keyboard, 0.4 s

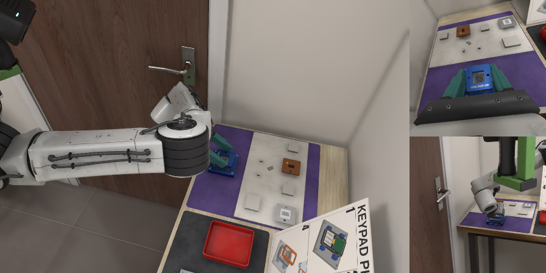R 65 776 613, 77 60 -21, -26 0 -97, 57. Base. Camera 829, 0 75 66, 100 0 0

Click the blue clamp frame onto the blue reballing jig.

> f8 x10
